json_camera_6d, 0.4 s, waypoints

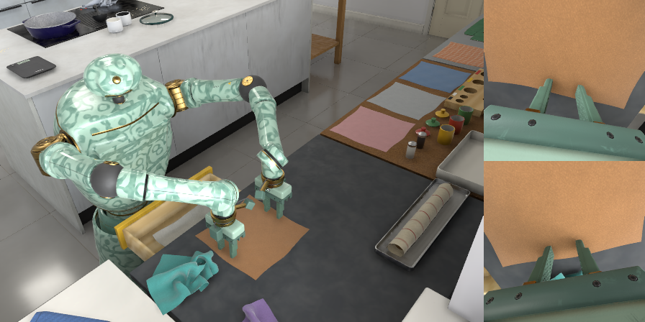R -43 257 1230, 5 80 59, 73 38 -57, 39. L 100 159 1345, 6 80 60, -73 -37 57, 40. Base. Camera 1734, -6 -80 -60
{"right": {"position": [-0.043, 0.257, 1.230], "rotation": [0.682, -0.460, 0.568, 0.730, 0.377, -0.571], "gripper": 0.039}, "left": {"position": [0.100, 0.159, 1.345], "rotation": [-0.679, 0.470, -0.564, -0.732, -0.372, 0.571], "gripper": 0.040}, "base": [0.000, 0.000, 0.000]}

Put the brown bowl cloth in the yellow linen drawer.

{"right": {"position": [-0.042, 0.262, 1.233], "rotation": [0.688, -0.463, 0.559, 0.724, 0.381, -0.575], "gripper": 0.039}, "left": {"position": [0.101, 0.164, 1.350], "rotation": [-0.680, 0.464, -0.568, -0.731, -0.370, 0.573], "gripper": 0.040}, "base": [0.000, -0.001, 0.000]}
